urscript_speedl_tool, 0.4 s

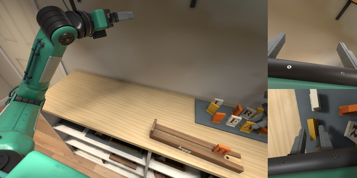R 584 515 334, -32 94 11, 34 1 94, 27. L -57 101 496, 66 7 75, 73 -32 -61, 110. Base. Camera 595, 0 66 75, 100 0 0

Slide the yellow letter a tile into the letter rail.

speedl(in_tool([-0.001, 0.001, 0.055, 0.00, 0.00, 0.00]), a=5) # right
rq_move(192) # right
speedl(in_tool([0.000, 0.000, 0.000, 0.00, 0.00, 0.00]), a=5) # left
rq_move(0) # left
set_base([0.000, 0.000, 0.000])
